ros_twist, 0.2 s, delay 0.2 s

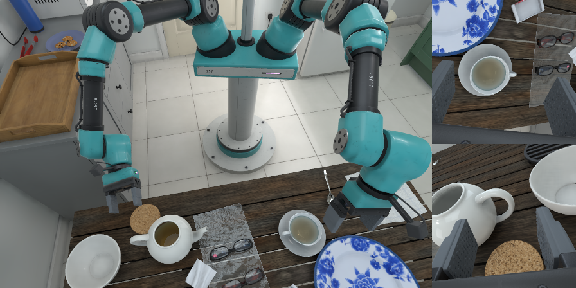R 851 -336 118, 91 35 -24, 31 -93 -18, 63. L 892 245 236, 41 -19 -89, 19 -94 29, 94. Camera 1098 -24 817, -57 -8 -82, -9 100 -3

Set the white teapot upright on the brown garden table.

right_twist: {linear: {x: -0.027, y: -0.012, z: 0.043}, angular: {x: 0.00, y: 0.00, z: 0.00}}
right_gripper: {position: 0.094}
left_twist: {linear: {x: 0.000, y: 0.000, z: 0.000}, angular: {x: 0.00, y: 0.00, z: 0.00}}
left_gripper: {position: 0.094}
